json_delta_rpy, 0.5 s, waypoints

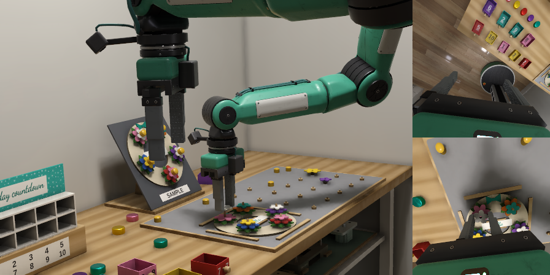R 485 -187 60, 0 0 -100, -42 -91 1, 32. L 467 363 310, 0 0 -100, 0 -100 0, 110. Base. Camera 236 1246 483, 19 -96 -18, -98 -19 -4

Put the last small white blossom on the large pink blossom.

{"right": {"position": {"x": -0.3, "y": 0.6, "z": -15.9}, "grip": 0.25}, "left": {"position": {"x": 0.1, "y": 0.0, "z": 0.0}, "rotation": {"roll": 0.1, "pitch": -0.1, "yaw": 0.0}}, "base": {"forward": 0.1, "left": 0.1, "turn_left": 0.0}}
